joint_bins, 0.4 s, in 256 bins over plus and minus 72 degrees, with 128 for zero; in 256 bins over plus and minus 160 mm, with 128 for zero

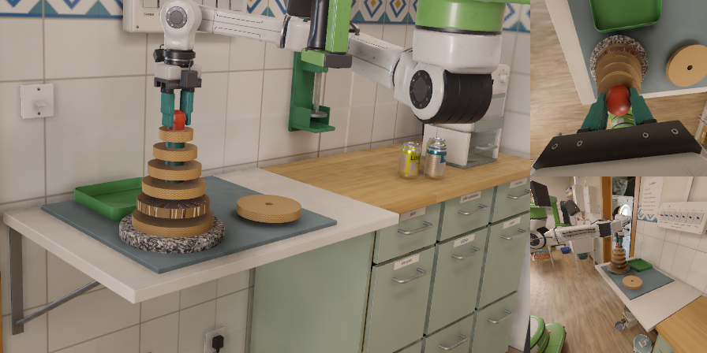R joints 0 96 -88 60 -86 95 35, 835 342 282, 0 1 -100, 44 -90 0, 40. Torso joints 513. Base. Camera -682 730 586, 90 -36 -26, -35 -93 7

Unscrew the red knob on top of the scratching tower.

128 128 129 128 128 128 45 84 128 128 128 128
